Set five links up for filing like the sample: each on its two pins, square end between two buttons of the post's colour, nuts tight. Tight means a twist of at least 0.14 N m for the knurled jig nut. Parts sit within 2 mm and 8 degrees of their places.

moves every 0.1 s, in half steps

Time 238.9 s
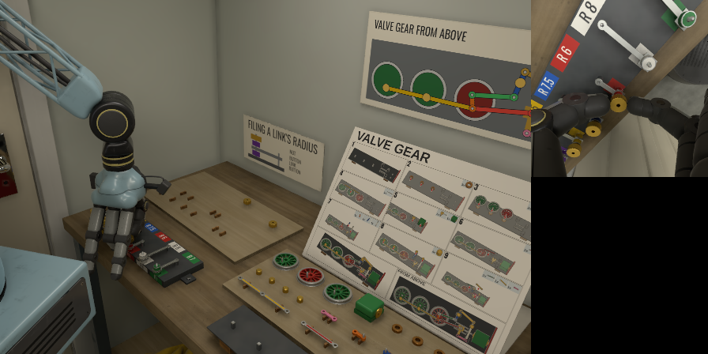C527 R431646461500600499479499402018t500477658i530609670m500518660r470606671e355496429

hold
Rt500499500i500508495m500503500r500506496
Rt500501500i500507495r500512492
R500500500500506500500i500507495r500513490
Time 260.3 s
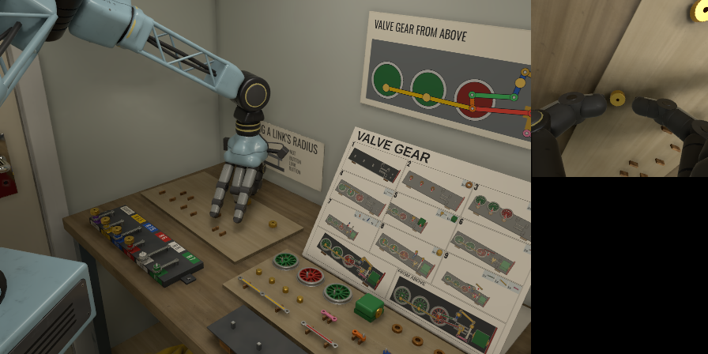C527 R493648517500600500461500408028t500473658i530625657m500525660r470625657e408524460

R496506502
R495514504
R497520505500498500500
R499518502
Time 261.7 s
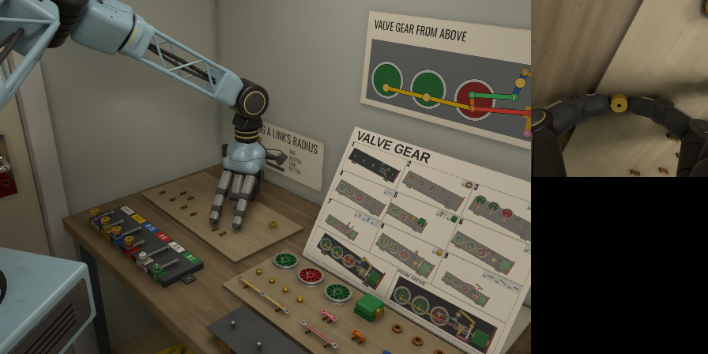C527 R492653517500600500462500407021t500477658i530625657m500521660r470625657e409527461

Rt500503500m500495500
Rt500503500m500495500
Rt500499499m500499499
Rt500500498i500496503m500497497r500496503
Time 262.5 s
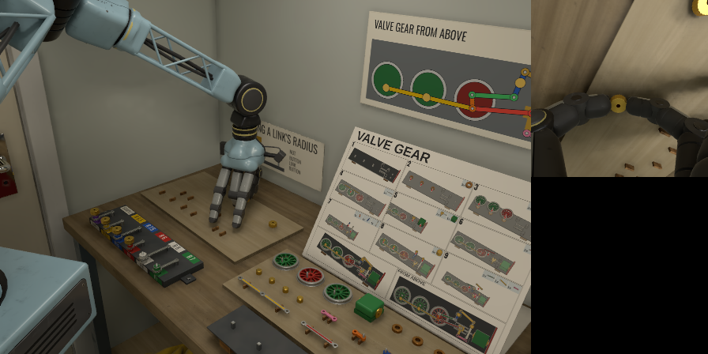C527 R490649515500600500463500407015t500478657i530617664m500517660r470616664e406522460

R441440426500486500500i500492505r500493505
R428448409500482500500i500493505m500496498r500493505e431414455
R421464401499480502500e433422452
R420484398497480501500i500496502r500496503
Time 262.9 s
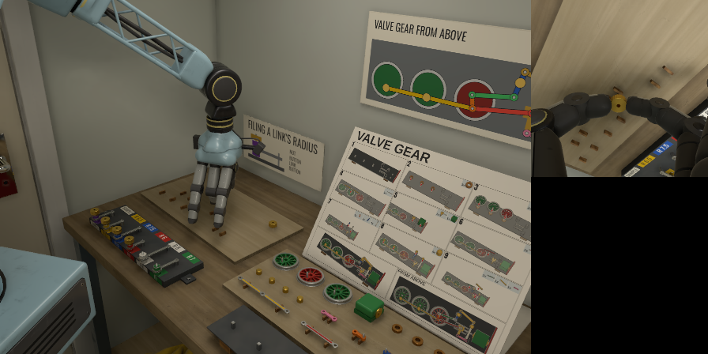C527 R476639497500600502475502403015t500479658i530608669m500517660r470608669e393504450

R420496398497482501500
R420500398497480501500
R420500398497480501500
R420500398497480501500
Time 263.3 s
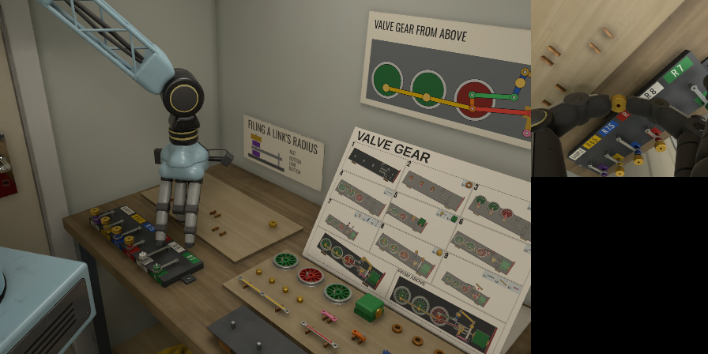C527 R459639475500600501489501401015t500479658i530605671m500517660r470606671e383490439

R422500399497482501500
R429502410497484501500
R440506424497486501500e478466462
R458512445499488502500e486484480
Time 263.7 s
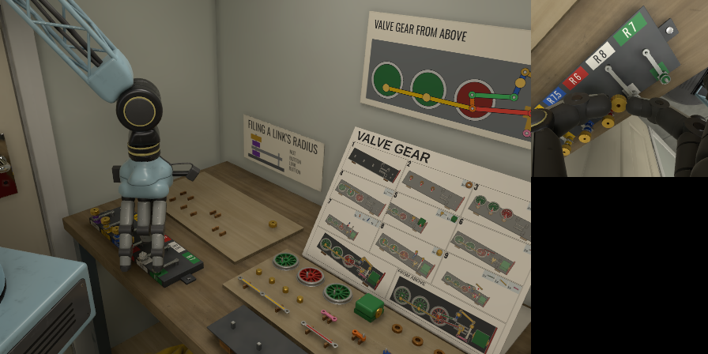C527 R444639455500600501502501400015t500479658i530605670m500517660r470606671e378479428

R474518469e494498494
R491518488498498499500e500506504
R498512496e502508508
R500506500e501504505
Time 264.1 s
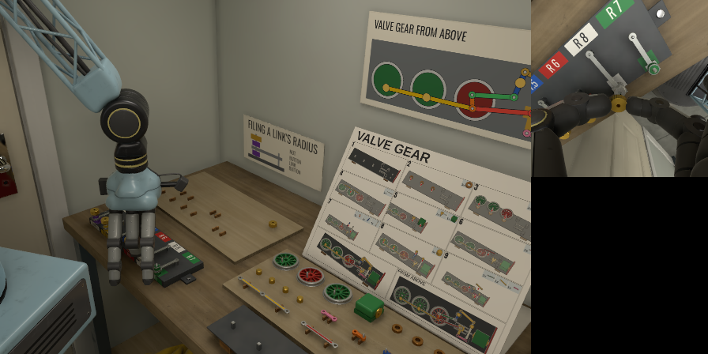C527 R441642451500600500505500400015t500479658i530605670m500517660r470606671e378479428

Re501504503
hold
hold
hold
R499504497
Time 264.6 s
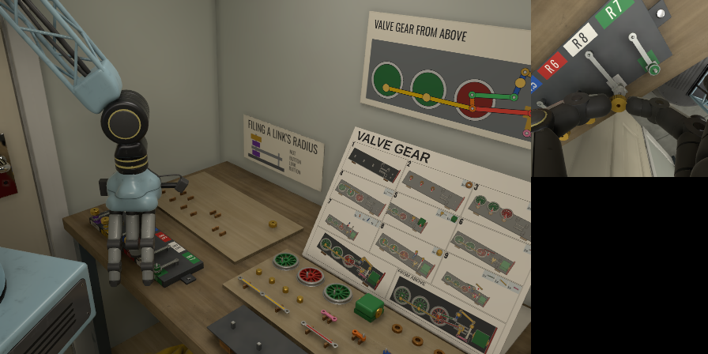C527 R441643451500600500505500400015t500479658i530605670m500517660r470606671e378479428

R498508496
R499510497
R500510500
R500512500
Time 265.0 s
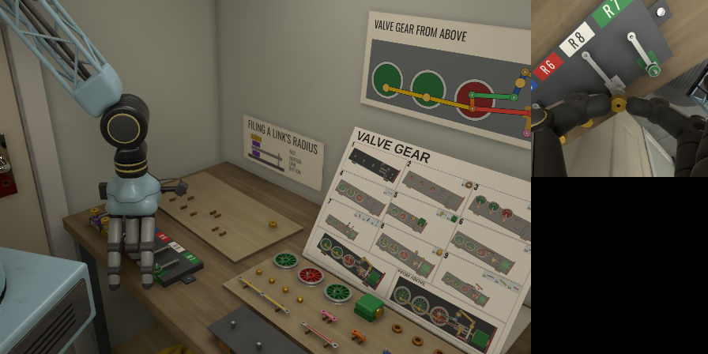C527 R441644451500600500505500400015t500479658i530605670m500517660r470606671e378480430

R500510500500506500500
R500506500500530500500
R500502500500556500500
R499500502500572500500
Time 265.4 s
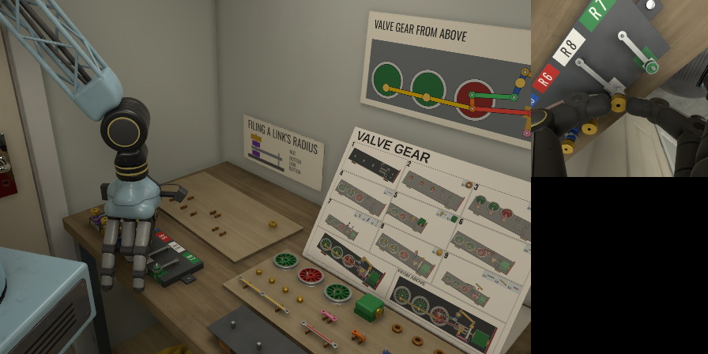C527 R441646451500600500484500401014t500479658i530605670m500517660r470606671e377483431

R497500501500580500500e473520503
R499500502500578500500
R499500502500572500500
R500500500500550500500
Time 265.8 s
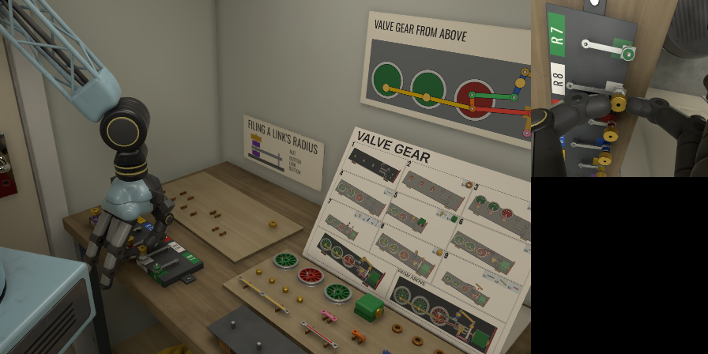C527 R440646451500600500433500426014t500479658i530605670m500517660r470606671e372486431

R500500500500522500500
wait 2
Rt500501499m500497499
Rt500501500m500499500
Rt500499500m500501500
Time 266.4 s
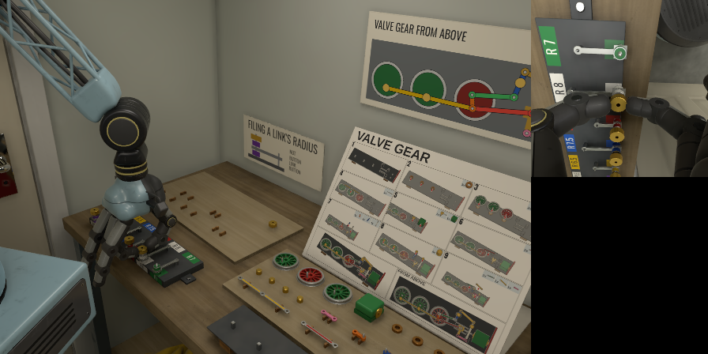C527 R440646451500600500426500433016t500478658i530605670m500517660r470606671e371486431

hold
Rt500499500m500501500
Rt500498500m500501500
Rt500497500m500503500
Rt500497500
Rt500499500i500506496m500503500r500506496
Ri500512493r500512491
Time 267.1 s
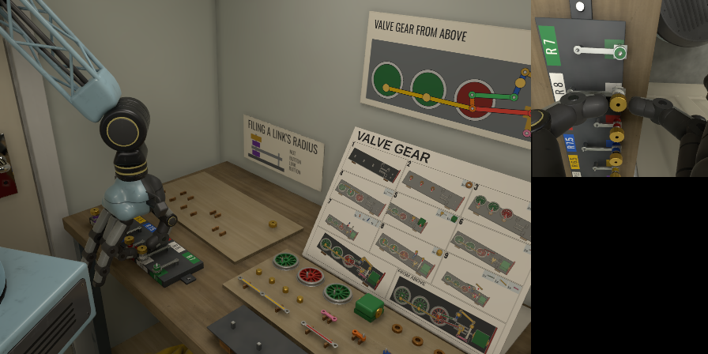C527 R440646451500600500426500433022t500475658i530606670m500521660r470607671e371486431

Ri500515490r500513490
R500502500i500511492r500512491
R503504499i500506495r500508494
R503506499500498500500i500505496r500505496
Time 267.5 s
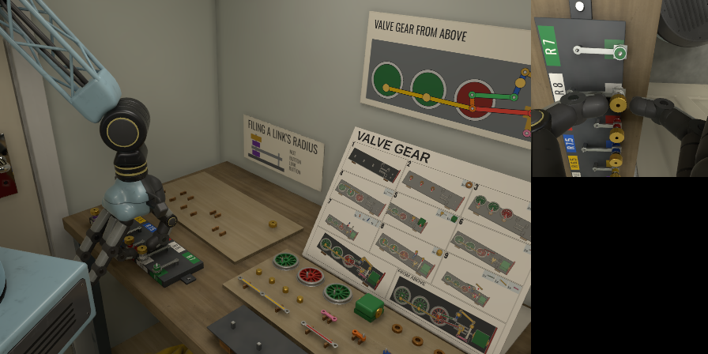C527 R440647451500600500426500433023t500475658i530621661m500522660r470623659e371487432

R507504504i500504496
R519502516
R516500521i500503497e505512512
R477500512i500505496r500502498e479504492
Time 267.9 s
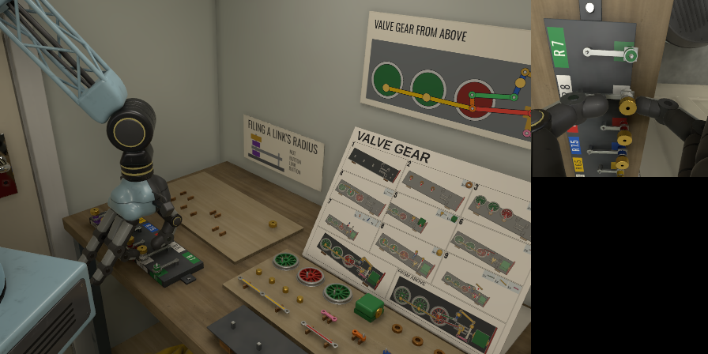C527 R443647453500600500427500432029t500475658i530621660m500528661r470623659e372488434

R456500493m500493498e469492477
R491500460i500503497e502488489
R538500455m500499499e533492510
R547502499t500503499e531508523
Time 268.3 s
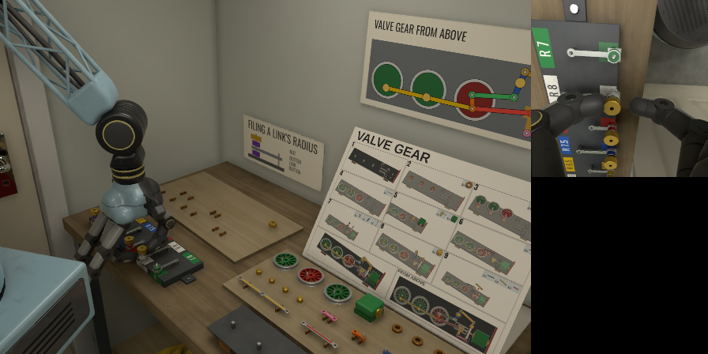C527 R440647449501600500427501432026t500472659i530625656m500522660r470623659e372487432

R514500543m500501500e504516514
R463500536e471508490
R447498504m500496500e464494474
R493498461m500496499e499488490
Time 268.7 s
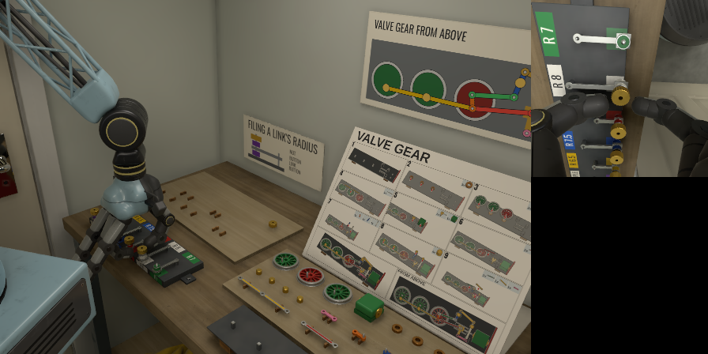C527 R438647453500600500427500432024t500476658i530625656m500523660r470623659e369488431

R538500455r500503497e535492511
R548502498e532508521
R515500541e504516514
R465500537t500501500e470508492
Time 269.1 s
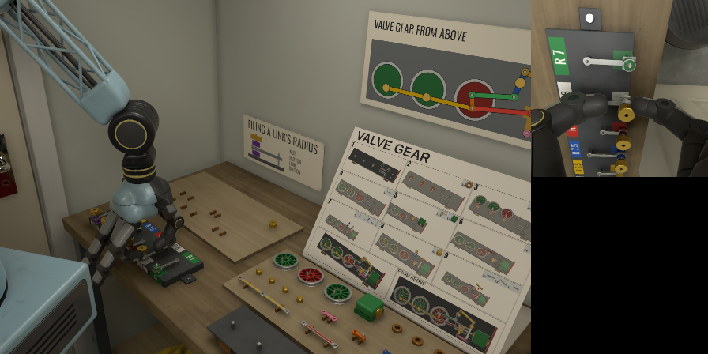C527 R444647452500600500427500432027t500475658i530625656m500526661r470622659e373488434

R449500505m500496499e465492477
R493498461m500496499e502488489
R539498453m500499500e534492508
R545502498e530508520
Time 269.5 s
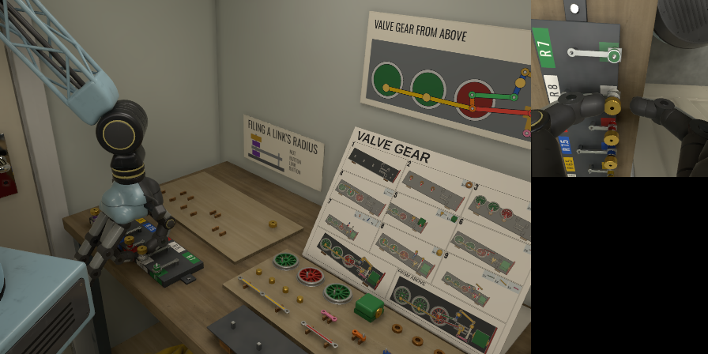C527 R441647448500600500427500432025t500473659i530625656m500522660r470622659e372487432

R514500543e504516514
R465500537e470508492
R450500503e465494477
R494500459m500496499e501488491
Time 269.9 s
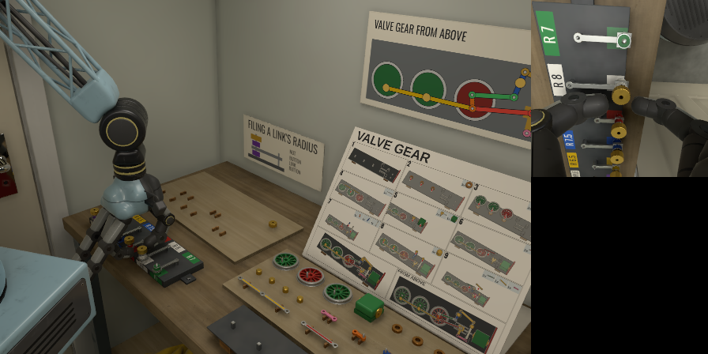C527 R439647454500600500427500432025t500475658i530625656m500524661r470622659e369488431

R539500453m500499500e535492511
R545500498e532508521
R514498543e502518513
R465500537500500500500
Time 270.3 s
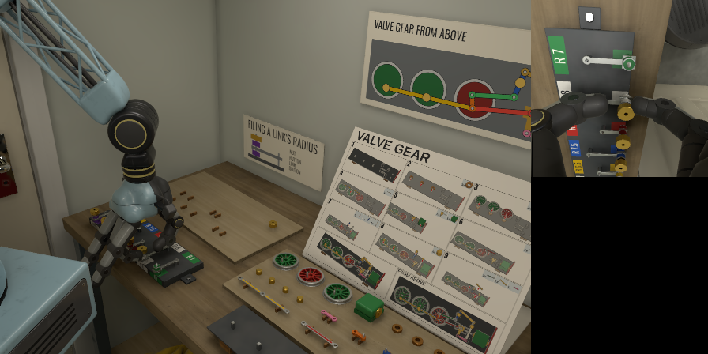C527 R443647452500600500427500432027t500475658i530625656m500526661r470622659e373488434

R450500503
R494500459
R539500453
R545500498
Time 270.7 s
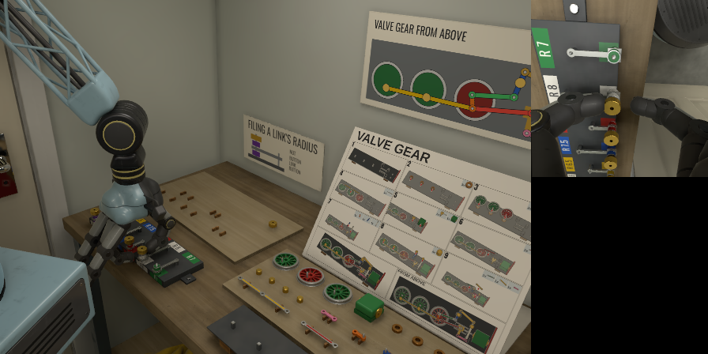C527 R440647449500600500427501432027t500472659i530625656m500523661r470622659e372486432

R514498543
R466500535e467510493
R450500503
R493500461m500496498
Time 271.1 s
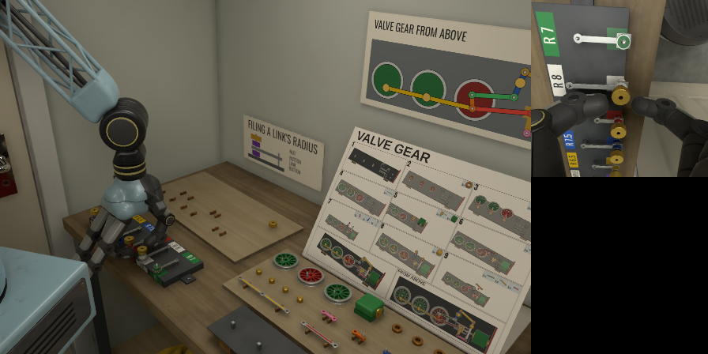C527 R438647453500600500427500432024t500475658i530625656m500523661r470622659e369487431

R539500453m500499499
R548502498
R514500543
R465500537
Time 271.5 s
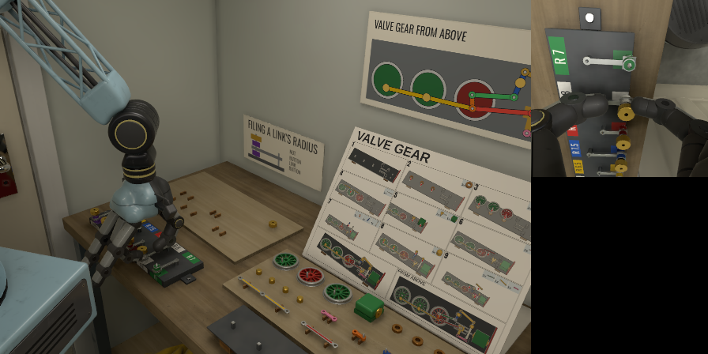C527 R443647452500600500427500432028t500475658i530625656m500526661r470622659e374488434

R448500502e460496477
R493500461m500496499e494492490
R538500455e532494509
R548500498m500499500e532508521
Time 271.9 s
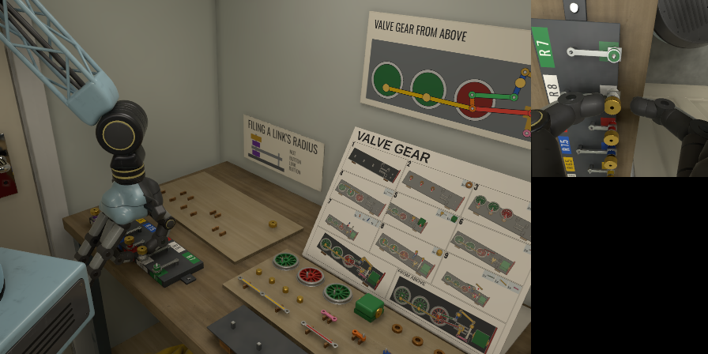C527 R440647450501600500427501432027t500472659i530625656m500522660r470622659e372487432

R515498541
R463500536
R449500505
R493500461
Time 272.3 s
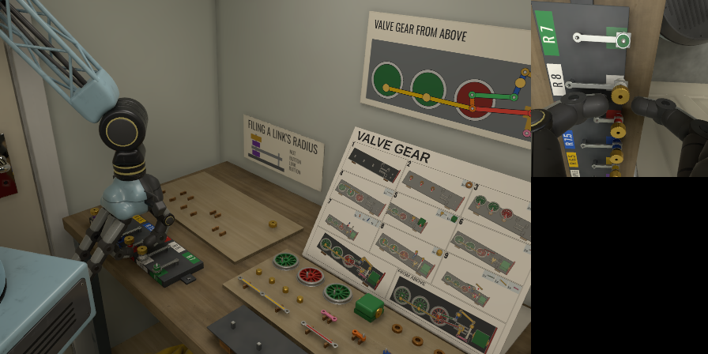C527 R437647453500600500427500432024t500475658i530625656m500523660r470622659e369487431

R539500453
R548502498
R515498541e501518514
R465500537e466510492
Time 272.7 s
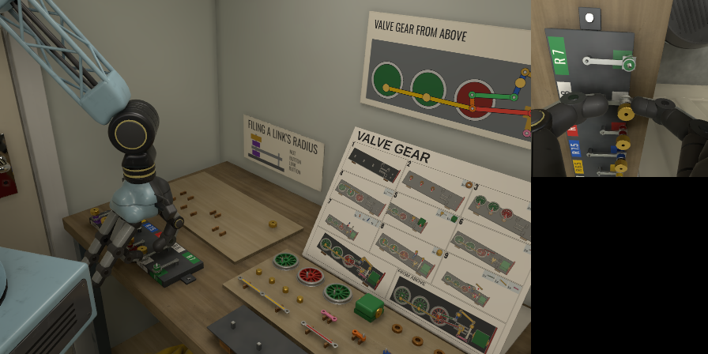C527 R444647452500600500427500432027t500475658i530625656m500526661r470622659e373488434

R447500504e463496476
R493500461e499488490
R538500443e534488508
R538502455e532494512
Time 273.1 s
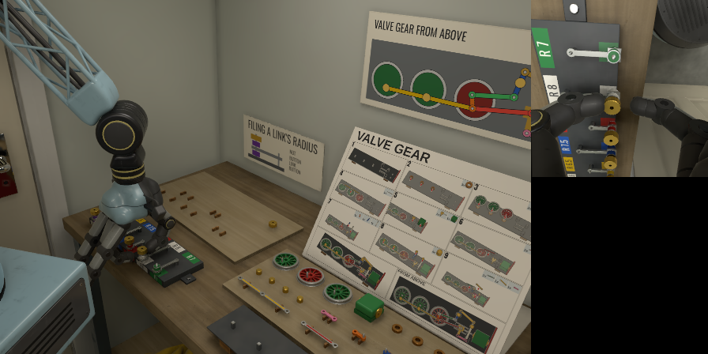C527 R441647448500600500427500432026t500473659i530625656m500522660r470622659e372486432

Rt500504498
R498498499t500502499
Rt500501500
hold
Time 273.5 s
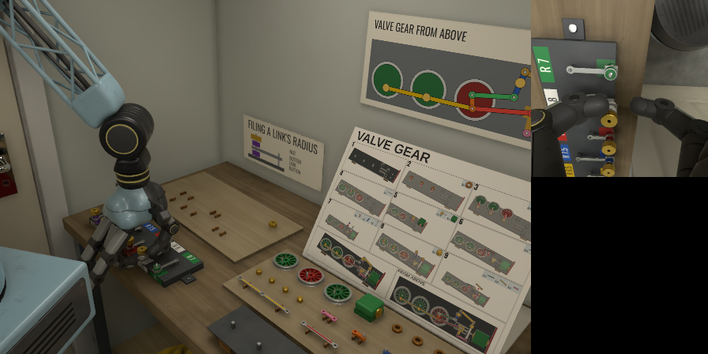C527 R443647445500600500427500432023t500476658i530625656m500522660r470622659e374486432

hold
R507500525
R513500558
R488500553
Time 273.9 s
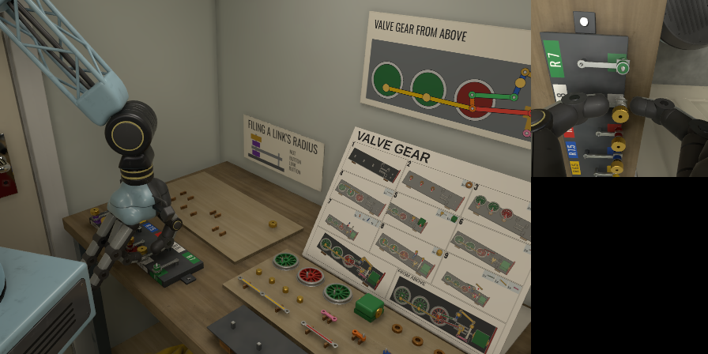C527 R444647451500600500427500432024t500476658i530625656m500523660r470622659e374488434

R447500520
R464500482m500493498
R520500445m500497499e520492502
R550500474m500499500
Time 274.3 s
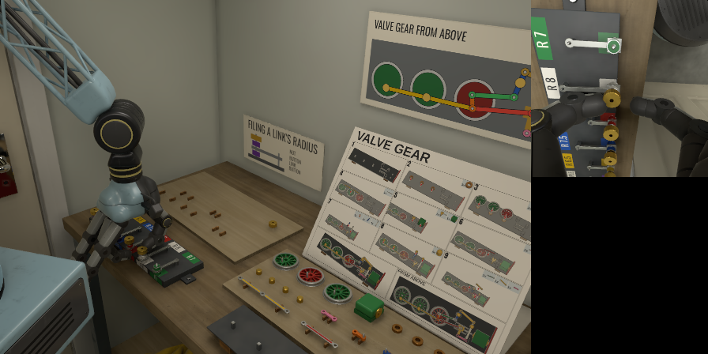C527 R440647449500600500427501432025t500473659i530625656m500522660r470622659e371486432

R533500526
R486500545
R447500520
R467500481m500494498
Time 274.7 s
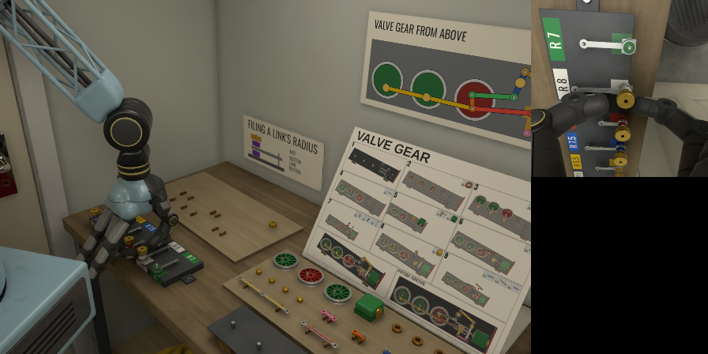C527 R439647454500600500427500432024t500476658i530625656m500524661r470622659e370487432

R522500446m500498499
R547500474e535502516
R536500526e514518520
R488498544
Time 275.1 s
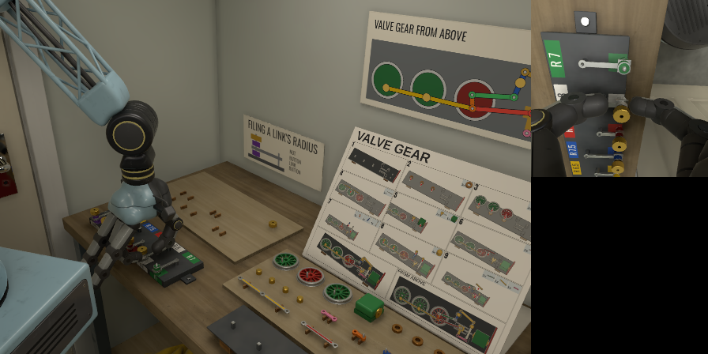C527 R444647451500600501427500432024t500475658i530625656m500523660r470622659e374488434

R447502520m500499500
R467500481m500494498
R520500445m500498499
R547500474
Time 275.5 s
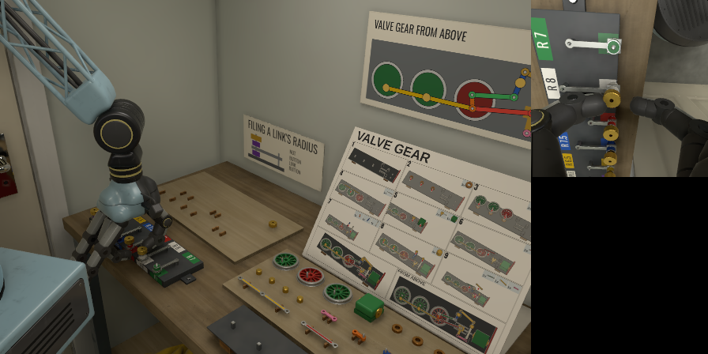C527 R440647449500600501427501432026t500472660i530625656m500522660r470622659e371486431

R535500527t500504498
R490498545e482516503
R447500520
R467500481m500494498
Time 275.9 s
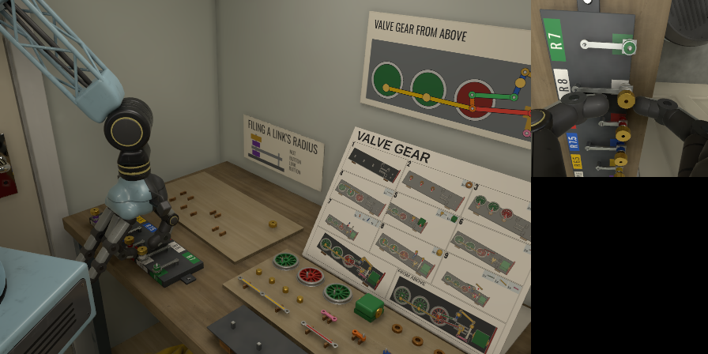C527 R439647454500600500427500432025t500476658i530625656m500524660r470622659e370488432

R520500445
R547502474m500499500
R533502526
R488498544
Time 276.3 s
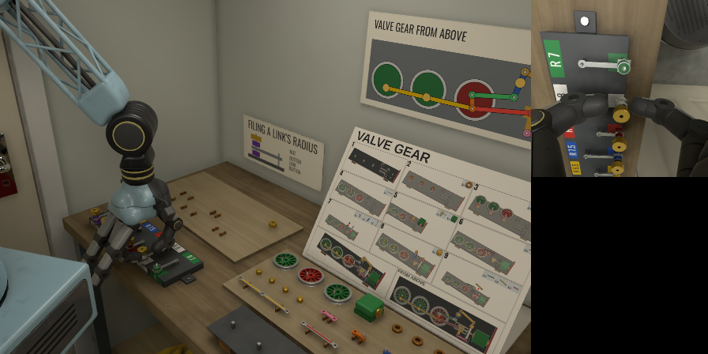C527 R444647451500600501427500432024t500475658i530625656m500523660r470622659e374487434

R448500518m500499500
R467500481m500494498e475494483
R522500446m500498499e517492503
R549500475
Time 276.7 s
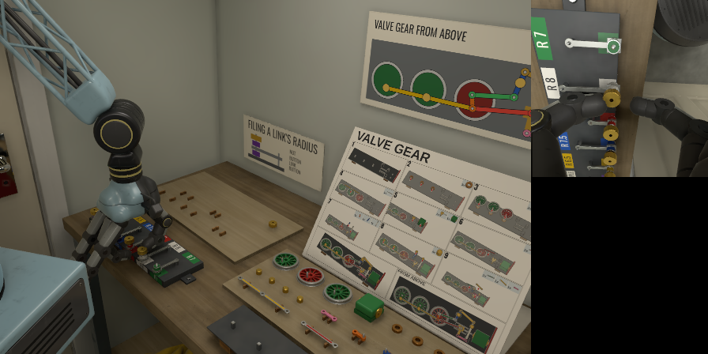C527 R440647449501600500427501432026t500472659i530625656m500522660r470622659e371487432

R536500526
R488498544
R445500519m500499500
R467500481m500494498
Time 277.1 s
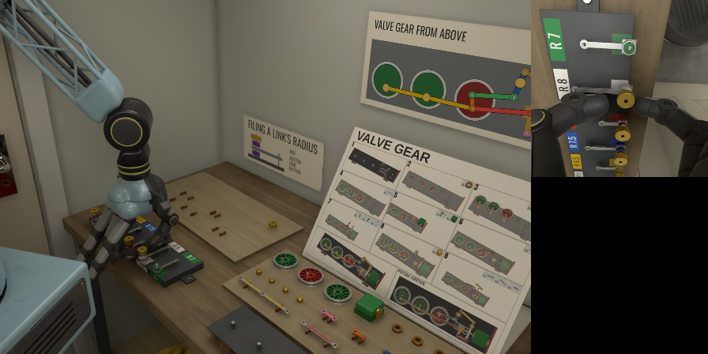C527 R439647454500600500427500432025t500476658i530625656m500524660r470622659e370487432

R522500446
R549500475m500499500e534502517
R533500526e514518520
R487500546e482514503
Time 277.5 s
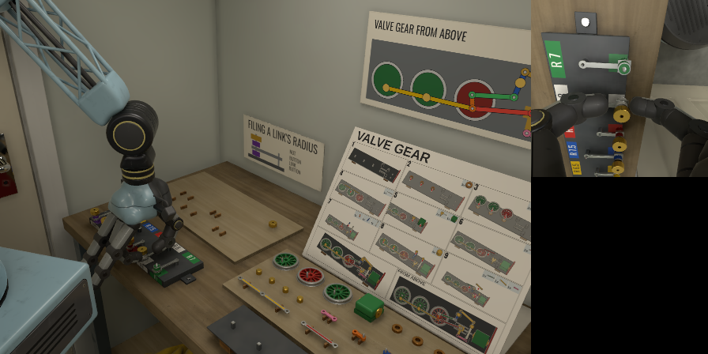C527 R444647449500600501427500432023t500475658i530625656m500522660r470622659e374487434

R447502520e460500481
R468500479m500494498e481490482
R520498445m500498499e523488500
R547500474
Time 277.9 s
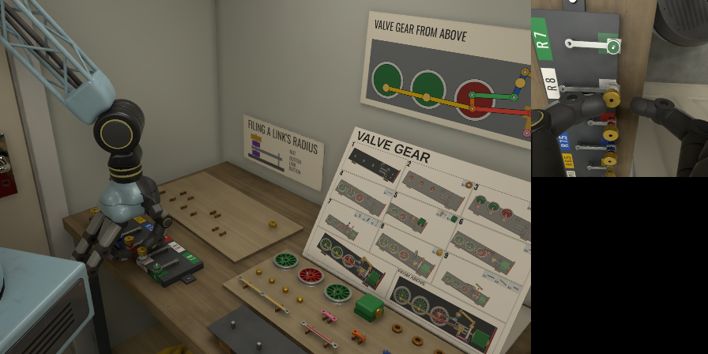C527 R440647449500600500427501432026t500472659i530625656m500522660r470622659e371486431

R536500526
R488500544
R447500520
R466500483m500494498
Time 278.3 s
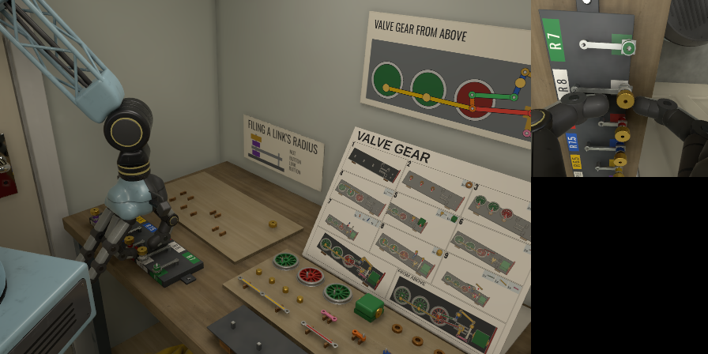C527 R439647454500600500427500432024t500476658i530625656m500524660r470622659e370487432

R522500446
R549500475m500499500
R536500526e516518521
R488498544e482516503
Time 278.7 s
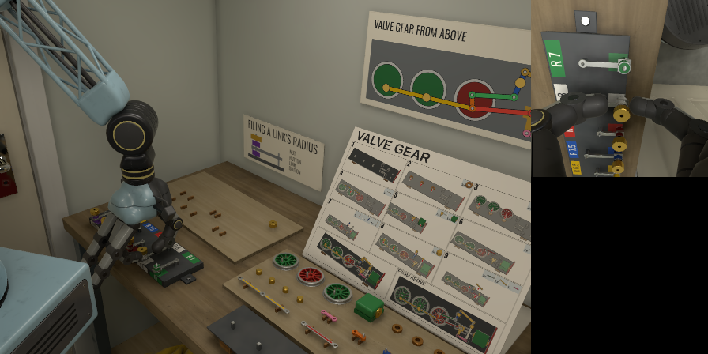C527 R444647451500600500427500432025t500475658i530625656m500524660r470622659e374487434

R445500519e458500480
R467500481m500494498e478490482
R522500446m500498499e522490501
R539504465
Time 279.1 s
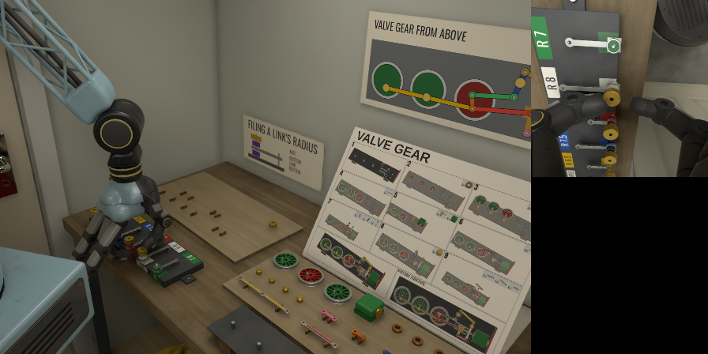C527 R440647450500600501427501431026t500472659i530625656m500522660r470622659e371486431

R513506501499500502500
R492502526500476500500
R493502517500442500500
R503500502500422500500
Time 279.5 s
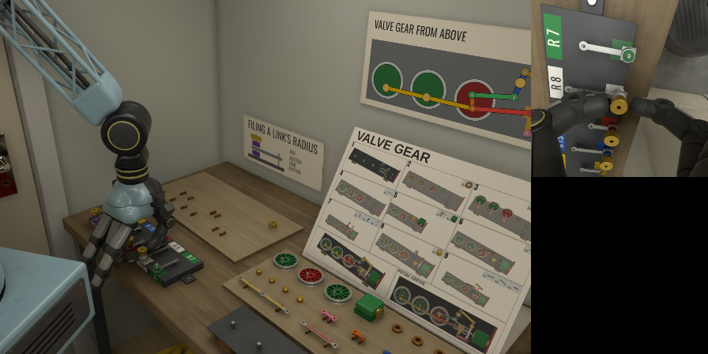C527 R441648451500600500442500418022t500476658i530625656m500522660r470622659e374487433

R504498498500416500500
R500498500500416500500e523484497
R500500500500424500500
R500500500502454501500
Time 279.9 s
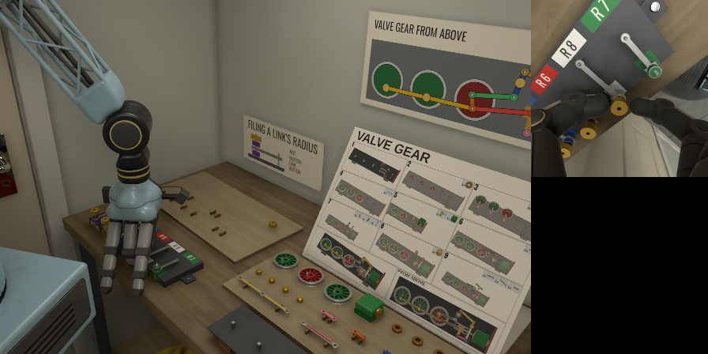C527 R441648451500600500499500400022t500476658i530625656m500522660r470622659e379483432

hold
hold
Rt500499500r500502498
Rt500503500m500497500
Rt500504500m500495500
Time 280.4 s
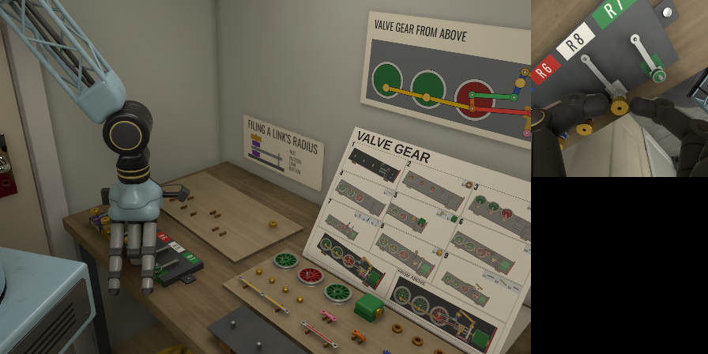C527 R441648451499600500506500400022t500476658i530625656m500521660r470622660e380482432

Rt500505500r500503497
Rt500504500m500499500
Rt500502499i500498502m500495498r500503498
Rt500506496i500493506m500487493r500499500
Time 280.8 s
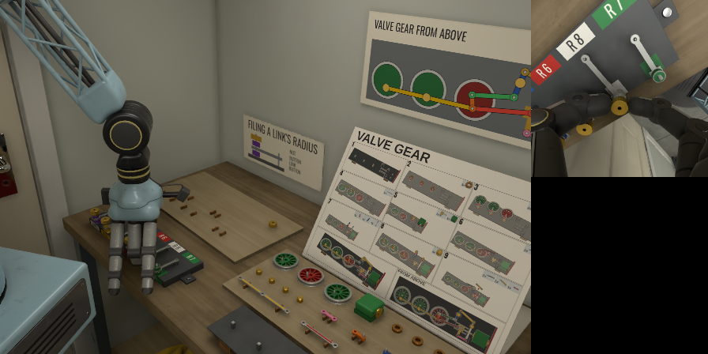C527 R441648451499600500506500400016t500479658i530624657m500518660r470622659e380482432

Rt500511493i500493506m500479488r500495504
Rt500512493i500492506m500479488r500492506
Rt500513493i500492506m500479488r500492506
Ri500492506r500492506
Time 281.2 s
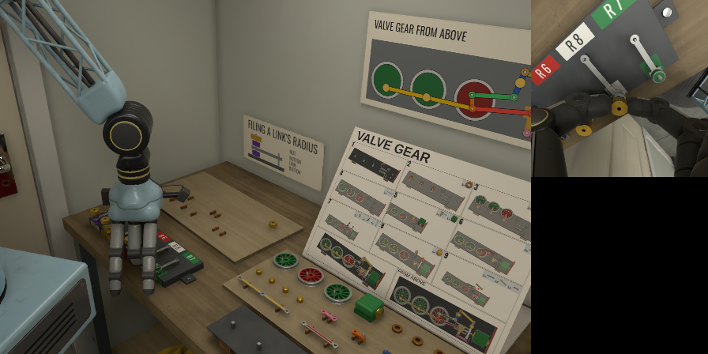C527 R441648451499600500506500400013t500480657i530614665m500517659r470614666e380482432

Ri500492505r500492505
Ri500492505r500492505
Ri500492505r500492505
Ri500492505r500492505
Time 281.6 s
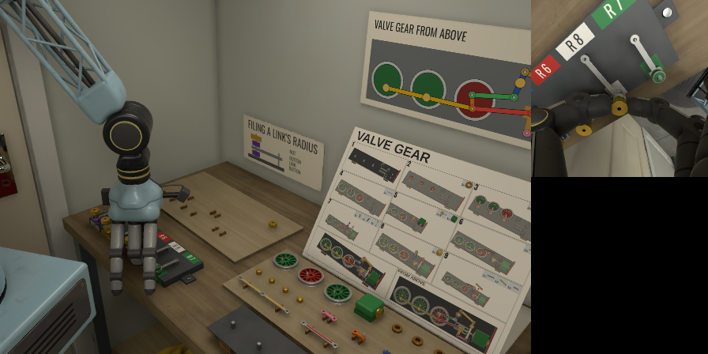C527 R441648451499600500506500400013t500480657i530605671m500517659r470604672e380482432

Ri500492505r500492504
hold
hold
Ri500499500r500497501
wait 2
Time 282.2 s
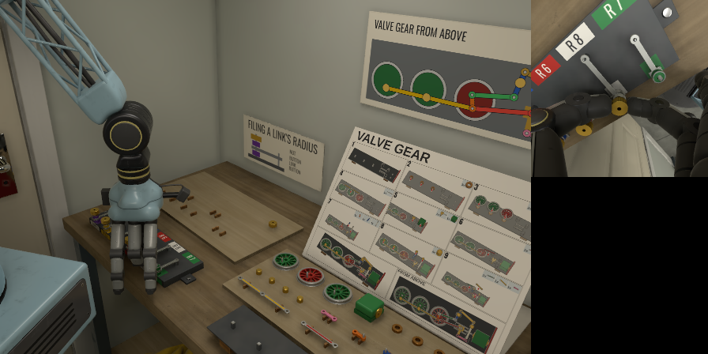C527 R441648451499600500506500400013t500480657i530598675m500517659r470595676e380482432

Ri500498501
hold
R500498500500504500500
R500498500500508500500
R500500500500516500500
R500500500500524500500
